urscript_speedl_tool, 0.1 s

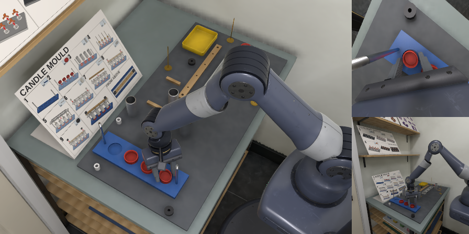R -22 1126 536, 10 97 -24, -93 0 -37, 45. Base. Camera 1166, 1 83 56, 100 -1 0

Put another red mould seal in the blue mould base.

speedl(in_tool([0.000, 0.000, 0.000, 0.00, 0.00, 0.00]), a=5)
rq_move(127)
set_base([0.000, 0.000, 0.00])
